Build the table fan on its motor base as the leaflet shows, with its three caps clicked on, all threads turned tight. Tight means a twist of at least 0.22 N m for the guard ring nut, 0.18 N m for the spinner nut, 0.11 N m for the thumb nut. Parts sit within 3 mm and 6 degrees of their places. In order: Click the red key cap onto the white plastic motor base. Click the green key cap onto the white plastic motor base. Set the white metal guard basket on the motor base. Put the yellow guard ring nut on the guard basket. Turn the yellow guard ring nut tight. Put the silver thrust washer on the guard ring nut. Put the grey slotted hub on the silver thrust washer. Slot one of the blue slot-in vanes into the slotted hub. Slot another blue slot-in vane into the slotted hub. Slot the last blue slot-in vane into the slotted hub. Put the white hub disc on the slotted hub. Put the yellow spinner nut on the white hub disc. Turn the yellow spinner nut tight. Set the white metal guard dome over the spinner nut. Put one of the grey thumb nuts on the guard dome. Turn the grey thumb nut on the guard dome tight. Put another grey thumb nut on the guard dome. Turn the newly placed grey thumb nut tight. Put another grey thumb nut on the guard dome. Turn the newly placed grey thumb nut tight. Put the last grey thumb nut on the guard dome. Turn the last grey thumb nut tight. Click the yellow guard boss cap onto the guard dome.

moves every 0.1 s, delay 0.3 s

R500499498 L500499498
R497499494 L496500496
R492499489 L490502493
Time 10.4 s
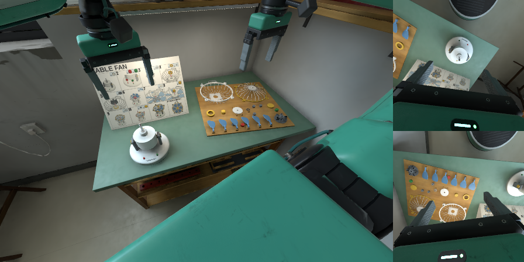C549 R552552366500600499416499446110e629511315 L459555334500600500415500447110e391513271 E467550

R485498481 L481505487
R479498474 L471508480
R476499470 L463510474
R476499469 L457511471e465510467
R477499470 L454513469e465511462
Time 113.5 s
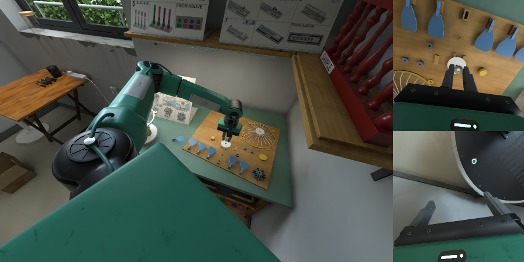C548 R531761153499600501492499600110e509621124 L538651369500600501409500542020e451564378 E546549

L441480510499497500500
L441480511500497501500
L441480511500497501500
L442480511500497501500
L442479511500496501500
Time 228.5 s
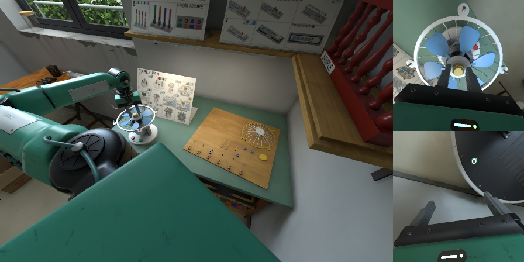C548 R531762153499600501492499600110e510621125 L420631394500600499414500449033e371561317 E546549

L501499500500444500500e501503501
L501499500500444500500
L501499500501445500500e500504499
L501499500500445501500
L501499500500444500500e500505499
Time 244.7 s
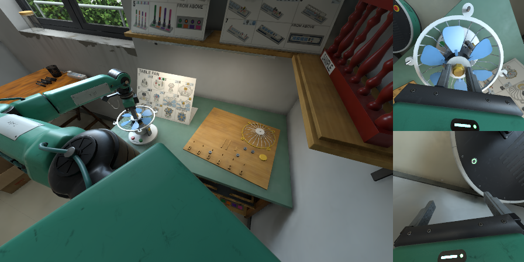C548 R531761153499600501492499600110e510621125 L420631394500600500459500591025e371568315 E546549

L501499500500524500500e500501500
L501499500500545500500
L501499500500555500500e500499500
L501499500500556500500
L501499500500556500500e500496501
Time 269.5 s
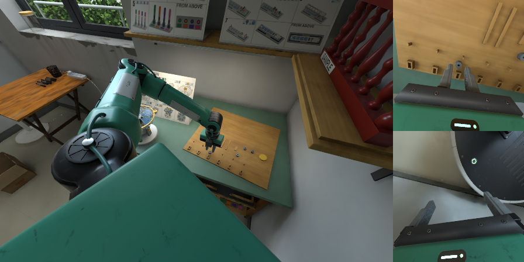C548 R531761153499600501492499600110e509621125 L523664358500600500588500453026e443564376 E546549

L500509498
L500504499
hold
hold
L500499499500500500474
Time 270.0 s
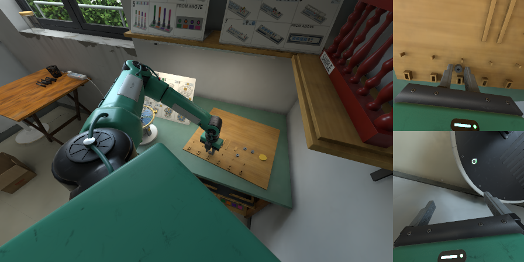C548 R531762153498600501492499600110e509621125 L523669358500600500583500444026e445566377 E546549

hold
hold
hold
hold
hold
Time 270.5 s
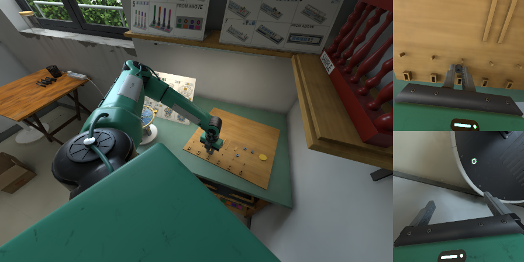C548 R531762153499600501492499600110e509621125 L523669358500600500583500444015e445566377 E546549

L499490499
L498481500
L490471505500501500500
L479465511500503500500
L465466520500504500500
L455470526500505500500
L450473528500506500500
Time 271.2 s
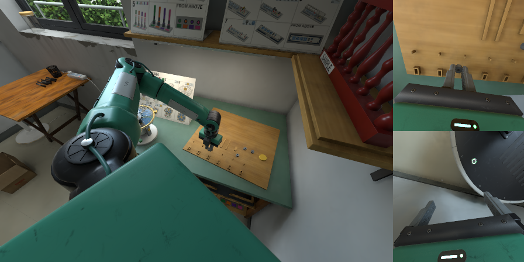C548 R531762153498600501492499600110e509621125 L518658361500600500582500442015e436561375 E546549

L449473529500507501500
L450473529500507501500
L451473529500506500500
L451474528500506500500
L451473529501506501500
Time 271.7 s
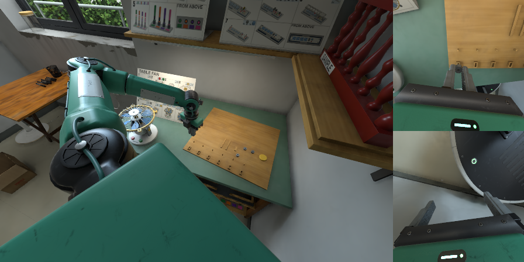C548 R531762153499600501492499600110e509621125 L492643377500600500574500433015e406557360 E546549

L451473529501506501500e471507470
L451473529500507501500e475509472
L450475529500507501500e480509476
L452478529500506500500e485505481
L459486525500505500500e490506486
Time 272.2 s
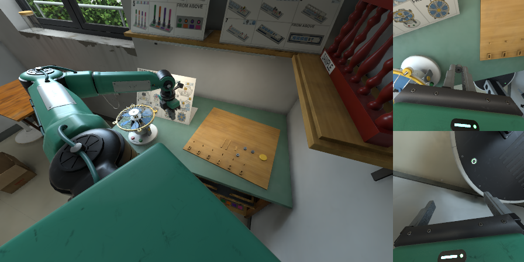C548 R531761153499600501492499600110e509621125 L465628393500600500566500425015e387559344 E546549

L467495519500504501500e494503492
L481505512501503501500
L492512505
L499508501
hold
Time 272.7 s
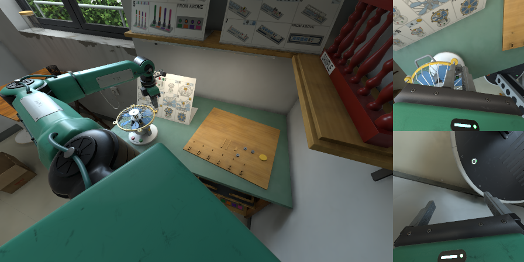C548 R532761153499600501492499600110e510621125 L446623405500600500559500419015e382562337 E546549

hold
L501499499
hold
hold
hold
L502499499
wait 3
L500500500
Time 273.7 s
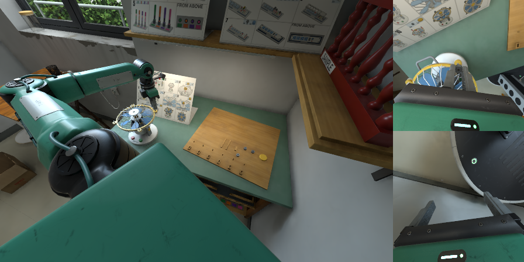C548 R531761153499600501492499600110e509621125 L445626406500600500559500419015e383561337 E546549

L499502500
L499504500
L500504500
L501504500
L501504499
L500504499
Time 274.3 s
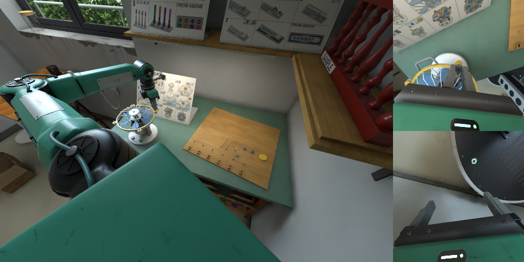C548 R531761153499600501492499600110e509621125 L445627406500600500559500419015e383561337 E546549

L501499499
hold
hold
hold
hold
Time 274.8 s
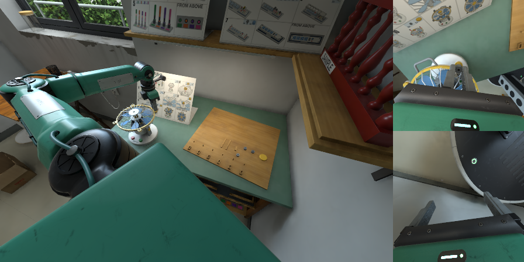C548 R531761153499600501492499600110e510621124 L445628406500600500559500419015e383561337 E546549

hold
L500499500
hold
hold
L500501499
L500503499
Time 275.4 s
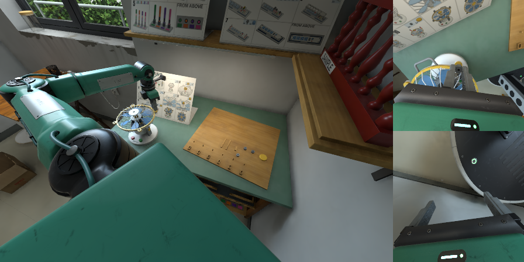C548 R531761153499600501492499600110e509621125 L445628406500600500559500419015e383561337 E546549

L500505499
L501497500
hold
hold
hold
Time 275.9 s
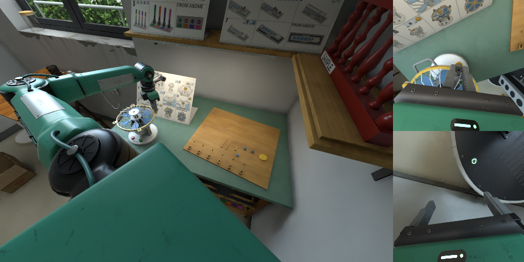C548 R531761153499600501492499600110e509621124 L445630406500600500559500419015e383561337 E546549

hold
hold
L499500499
hold
L499501500
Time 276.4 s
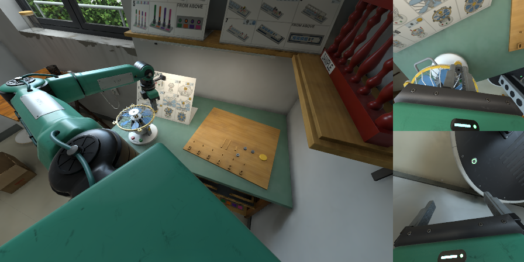C548 R531761153499600501492499600110e509621125 L445628406500600501559500419015e383561337 E546549

L500503499
L500504499
hold
hold
hold
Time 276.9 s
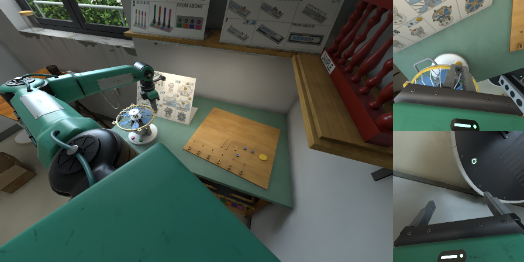C548 R531761153499600501492499600110e509621125 L445629406500600501559500419015e382561337 E546549

L500498499500500500510
L500498499500500500507
hold
hold
hold
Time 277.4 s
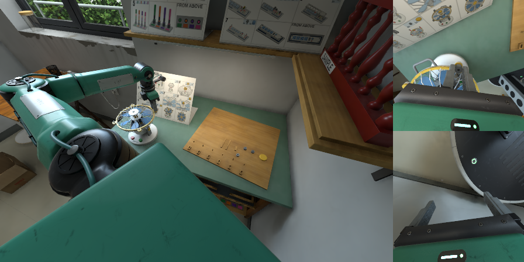C548 R531761153499600501492499600110e509621124 L444630406500600500559500419025e382561337 E546549

L501496499
L501492499
L501493499
L501496500500497500487
L501498500500478500500
L501499500500455500500
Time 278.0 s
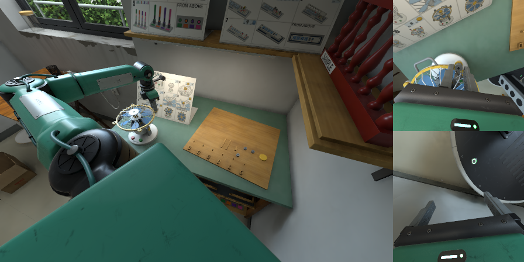C548 R531761153499600501492499600110e509621125 L445628406500600500559500419022e382561337 E546549

L501499499499444500500e501501501
L501499499499442500500
L501499499500442500500e500504499
L501499499500442500500
L501499500500441500500
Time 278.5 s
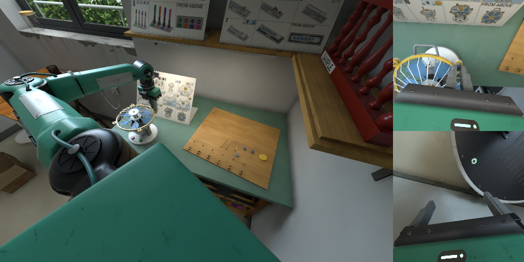C548 R531761153499600501492499600110e509621125 L445627406501600500596499473009e383560337 E546549

L500499499500441501500
L501499499500442500500e500501500
L501499499500442500500
L500499500500441500500e501503501
L501499500500441500500
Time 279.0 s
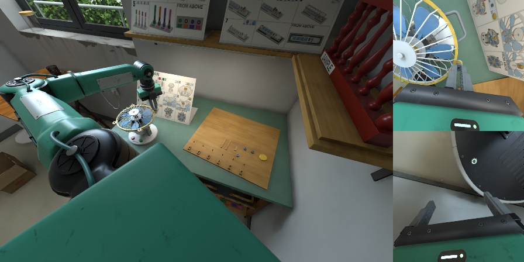C548 R531761153499600501492499600110e509621125 L445628406500600500568500573009e382561337 E546549

L501499499500442500500
L501499499500444500500e500502499
L500503499500464500500
L500506500500489500500
L500506499500518500500
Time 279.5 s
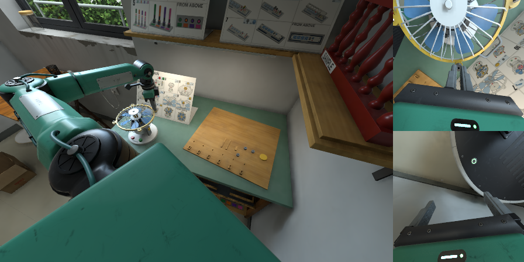C548 R531761153499600501492499600110e509621124 L445627406500600501467499594009e382561337 E546549

L501503500500542500500
L501503499500554500500e501501501
L501503499500557500500
L501503499500557501500
L501503499500557501500e501500501
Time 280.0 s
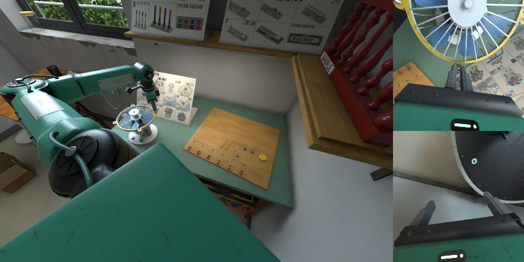C548 R531762153499600501492499600110e510621125 L445629407500600501484499599009e383562338 E546549

L501503499500557500500
L501503499500557500500
L501503499500557501500e500500500
L501503498500557501500
L501503498500557500500
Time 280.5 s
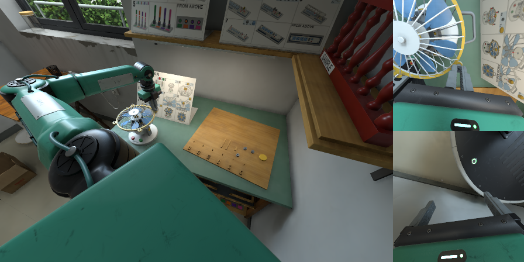C548 R531761153499600501492499600110e509621125 L445629407501600501577499563009e383561338 E546549

L501503498499557500500e500500500
L500503498499557500500
L500503498500557500500
L500503498500557501500e500499500
L500503498500557501500
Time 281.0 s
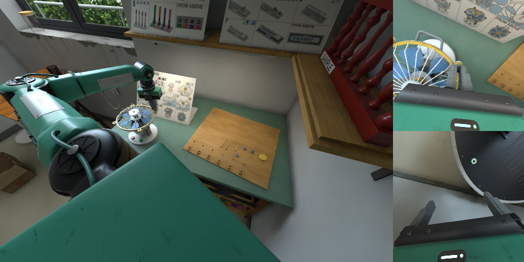C548 R531761153499600501492499600110e509621125 L445629407500600500594500465009e383561338 E546549

L500503499500558500500
L500503499500557500500e500502499
L500503499500557501500
L500503499500557501500
L500503499500557501500
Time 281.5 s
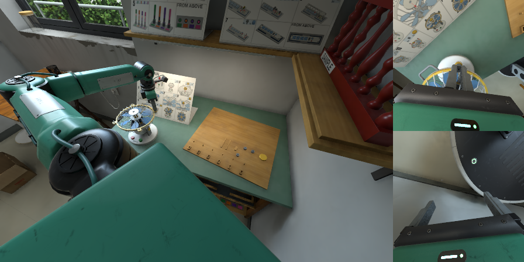C548 R531761153499600501492499600110e509621125 L445629407500600501516501401009e383560338 E546549

L500503499500557501500e500500500
L500503499500557500500
L500503499499557500500
L500503499500557501500e500502499
L500503499500556501500
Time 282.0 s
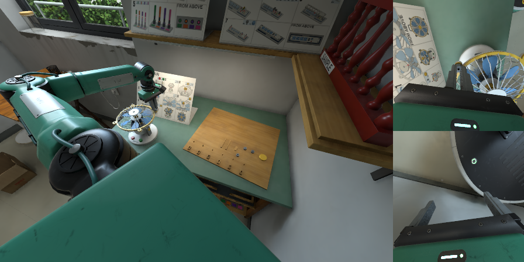C548 R531761153499600501492499600110e509621125 L445629406500600501423501436009e383560338 E546549

L500503499500557500500
L500503499500555500500
L500503500500536501500
hold
L500503499500503500500
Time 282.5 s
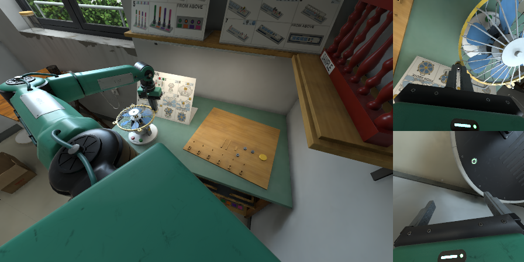C548 R531761153499600501492499600110e509621125 L445629406501600501406500534009e382560338 E546549

L500503499500501500500
hold
L500500499
L500497499500498501500e500505499
L500497499500480500500
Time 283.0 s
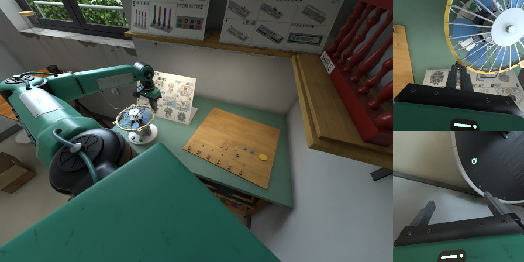C548 R531761153499600501492499600110e509621125 L445629406500600501416500554009e383559338 E546549

L501497499500458500500
L501498499500447500500
L502499500500445500500e501501501
L501499500500445500500
L500499499500444500500
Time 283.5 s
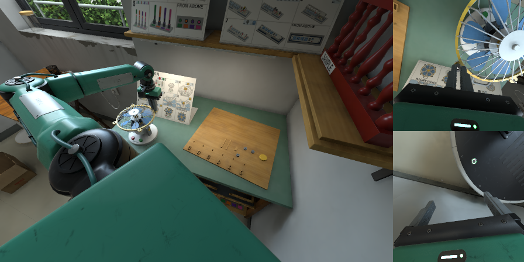C548 R531761153499600501492499600110e510621125 L445628406500600501400500504009e383560337 E546549

L500499499500444500500e501501501
L501499499500444500500
L501499499500444499500
L501500499500445499500e500503499
L501499499500444500500
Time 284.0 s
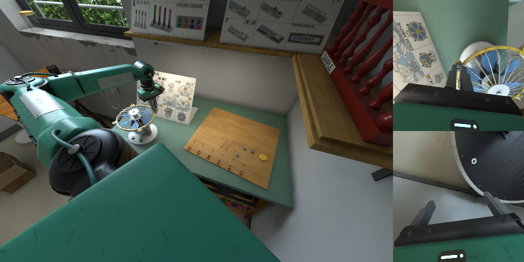C548 R531761153499600501492499600110e509621125 L445628406499600500446500416009e383560338 E546549

L501499500500444500500
L501500499500444500500
L501499499500444500500e500501500
L501499499500445500500
L500499499500445500500
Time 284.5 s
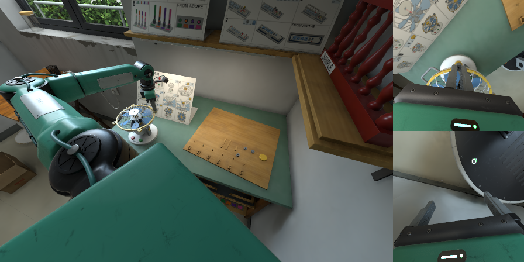C548 R531761153499600501492499600110e509621125 L445628406500600500546500411009e383560337 E546549

L500499499500444500500e500502499
L501499499500444500500
L501499500500445500500
L501499500500444500500e500501500
L501499499500444500500
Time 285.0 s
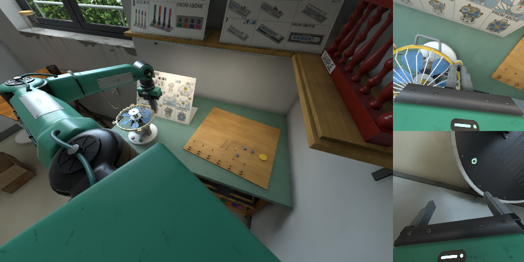C548 R531761153499600501492499600110e509621125 L445628406501600500600499494009e383561337 E546549

L500499499500444500500
L500499499500444500500e500503499
L501499499499444500500
L501499500500444500500
L500500500500445500500
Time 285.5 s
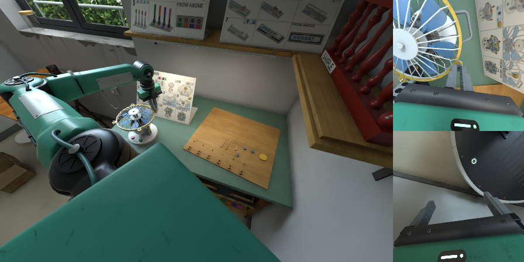C548 R531761153499600501492499600110e509621124 L445628406500600501555499584009e382561337 E546549

L501499499500445500500e500501500
L501499499500447500500
L501502499500465500500
L500504500500489500500
L500503500500518500500
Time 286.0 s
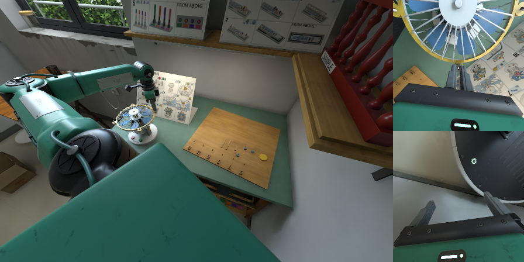C548 R531761153499600501492499600110e509621124 L445628406500600501457499590009e382561337 E546549

L500503500500542500500e500503499
L500503500500554500500
L501503500500557500500
L501503499500557501500e501501501
L501503499500557501500
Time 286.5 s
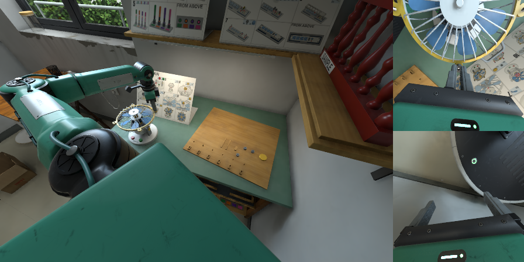C548 R531761153499600501492499600110e509621125 L445629406501600501495499600009e382561338 E546549

L501503499500557500500
L501503499500557500500
L501503499500557500500e500500500
L501503499500557500500
L501503499500557500500e500503499
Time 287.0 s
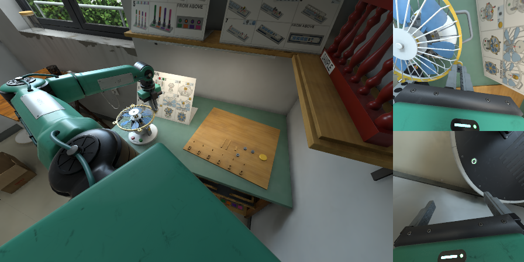C548 R531761153499600501492499600110e509621125 L445629406500600500584499555009e383560338 E546549

L501503499500557500500
L501503499500557500500
L501503498500557501500
L500503498500557501500e500501500
L500503498500557500500
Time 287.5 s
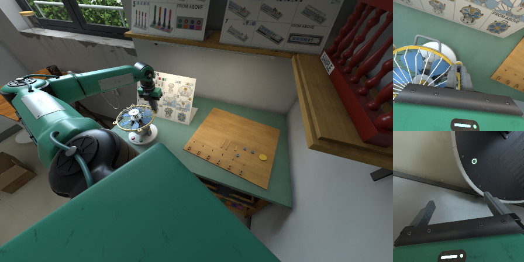C548 R531762153499600501492499600110e510621125 L445629407500600500589500455009e383561338 E546549

L500503498500557500500
L500503498500557501500e501499501
L500503499499557501500
L500503499499557500500
L500503499500557500500e500502499
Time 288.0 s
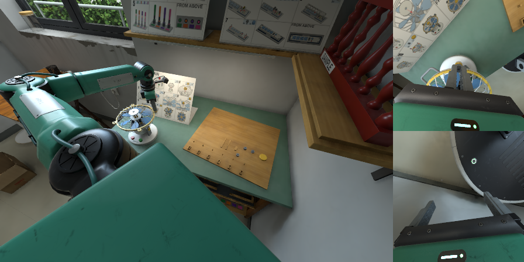C548 R531761153499600501492499600110e509621125 L445629406500600501506501400008e383560338 E546549

L500503499500557501500
L500503499500557501500
L499503499500557500500e500499500
L499503499500557500500
L500503499500557501500e500501500
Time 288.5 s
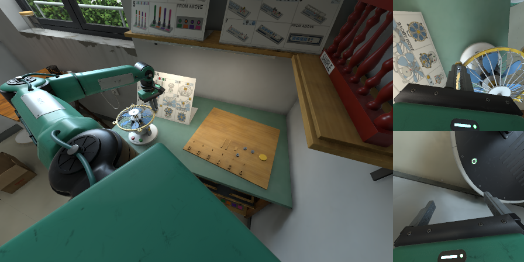C548 R531761153499600501492499600110e509621125 L445629406500600501417500445009e383560338 E546549

L500503499500557501500
L500503499500555500500
L500503500500536500500
hold
hold
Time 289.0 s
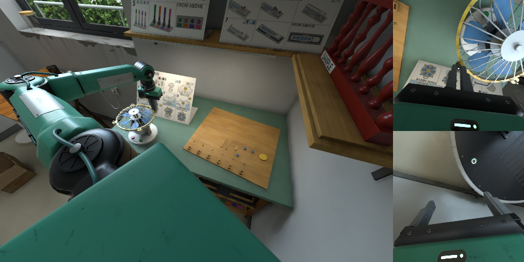C548 R531761153499600501492499600110e509621125 L445629406500600501410500543009e383559338 E546549

hold
L500500500
L500497500500497500500
L500497499500478500500e500503499
L501497498500457500500
L501498499500447500500
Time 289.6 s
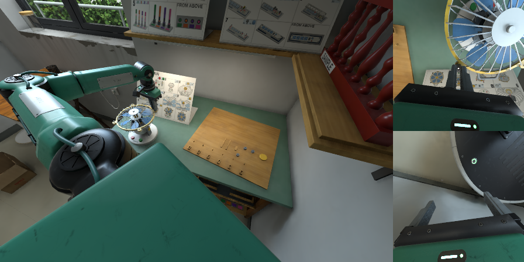C548 R531761153499600501492499600110e509621124 L445628406500600500414500552009e383559338 E546549

L501499499500445500500e500503499
L501499500500444500500
L501499500500444500500
L500500499500444500500
L501499499500444500500e500501500
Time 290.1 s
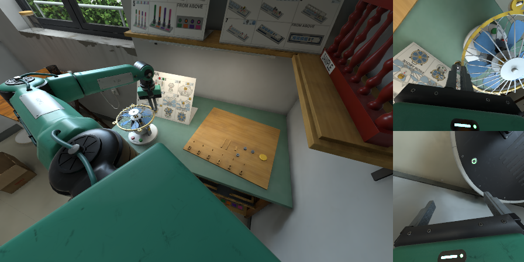C548 R531761153499600501492499600110e510621125 L445628406500600501408500462009e383561337 E546549

L501499499500444500500
L501499499500445500500e500504499
L501499499500444500500
L501499499500445500500
L500500499500444500500
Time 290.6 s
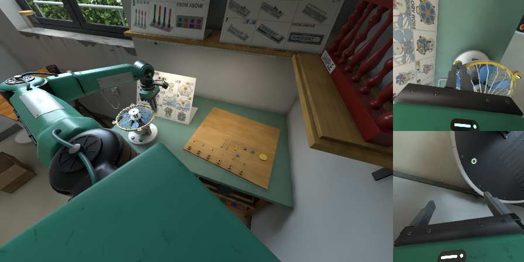C548 R531761153499600501492499600110e509621124 L445628406500600500487500401009e383561338 E546549

L501499500500444500500e500501500
L501499499500444500500
L501499499500444500500
L500499499500445500500e499502498
L501499500500445500500
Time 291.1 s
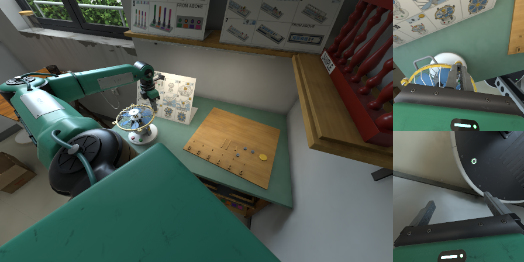C548 R531761153499600501492499600110e509621124 L445628406500600500579500439009e383560338 E546549

L501499500500444500500
L501499499500444500500e500500500
L501499499500444500500
L500499499500444500500e500504499
L500499499500444500500
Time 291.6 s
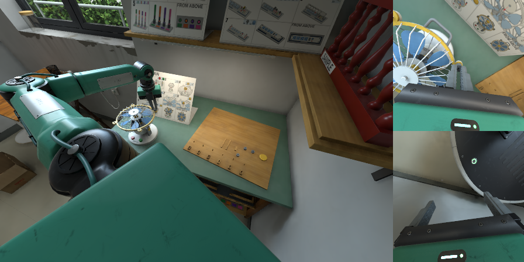C548 R531761153499600501492499600110e509621124 L445628406501600500593499537009e383560337 E546549

L501499500500444500500
L501500499499444500500
L501499499499444500500e500501500
L500499500500444500500
L500499500500448500500
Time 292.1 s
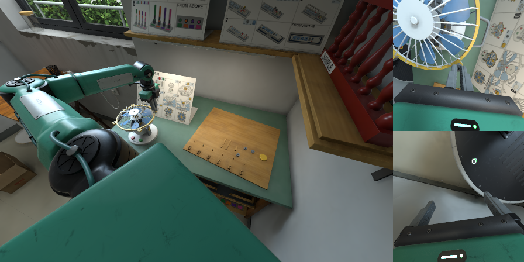C548 R531761153499600501492499600110e509621125 L445628406501600500514499599009e383561337 E546549

L501502499500468500500e501501501
L501504499500492500500
L501503499500521500500
L500503499500544501500
L501503499500555501500e500502499
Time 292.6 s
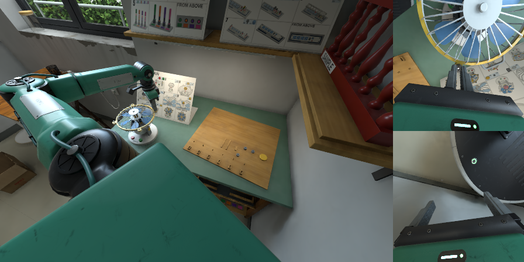C548 R531761153499600501492499600110e509621125 L445628406500600501448500586009e383561337 E546549

L501503499500557500500
L501503499500557500500
L500503499500557501500
L500503500500557500500e500501500
L500503500500558500500
